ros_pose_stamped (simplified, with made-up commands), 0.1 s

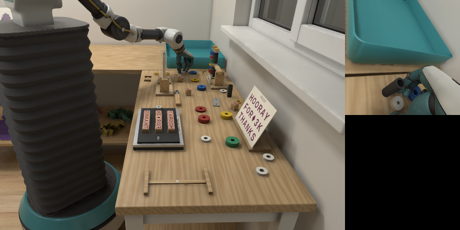R 642 -161 22, 0 0 -100, 99 16 0, 34, tips 15 22 125, 24 71 125, 7 71 125, -10 40 66, -22 39 59. Base. Camera -347 -1148 473, 60 65 -46, 74 -67 2
pose: {position: {x: 0.6424, y: -0.1605, z: 0.0220}, orientation: {x: 0.648, y: 0.762, z: 0.000, w: 0.001}}
gripper: {position: 0.0336}
thumb: {thumb_x: 0.0155, thumb_y: 0.0225, thumb_z: 0.1248}
index: {index_x: 0.0240, index_y: 0.0708, index_z: 0.1251}
middle: {middle_x: 0.0068, middle_y: 0.0714, middle_z: 0.1250}
ring: {ring_x: -0.0098, ring_y: 0.0401, ring_z: 0.0660}
little: {little_x: -0.0215, little_y: 0.0386, little_z: 0.0594}
base: {forward: 0.0000, left: 0.0000, turn_left: 0.000}

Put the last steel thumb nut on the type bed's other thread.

pose: {position: {x: 0.6428, y: -0.1609, z: 0.0180}, orientation: {x: 0.648, y: 0.761, z: 0.001, w: 0.002}}
gripper: {position: 0.0339}
thumb: {thumb_x: 0.0152, thumb_y: 0.0220, thumb_z: 0.1243}
index: {index_x: 0.0244, index_y: 0.0714, index_z: 0.1251}
middle: {middle_x: 0.0066, middle_y: 0.0722, middle_z: 0.1250}
ring: {ring_x: -0.0098, ring_y: 0.0401, ring_z: 0.0661}
little: {little_x: -0.0214, little_y: 0.0391, little_z: 0.0593}
base: {forward: 0.0001, left: 0.0001, turn_left: 0.000}
